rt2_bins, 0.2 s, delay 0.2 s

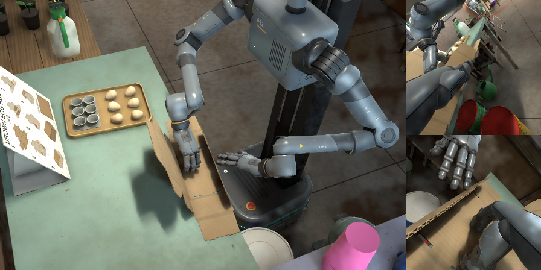R 482 84 799, 7 1 -100, 6 100 1, 57, tips 16 10 123, 27 83 125, 6 83 125, -16 84 121. L 343 231 792, 16 -13 -98, -37 91 -18, 27, tips 58 -103 74, 33 -139 101, 6 -153 101, -22 -142 100. Base. Camera 962 914 2080, -35 -54 -76, -87 49 4

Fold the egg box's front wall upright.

0 128 129 128 128 128 128 107 128 128 128 128 128 128 128 128 128 128 128 128 128 129 120 143 127 132 182 128 128 128 128 128 128 128 128 128 128 130 130 128 128 128
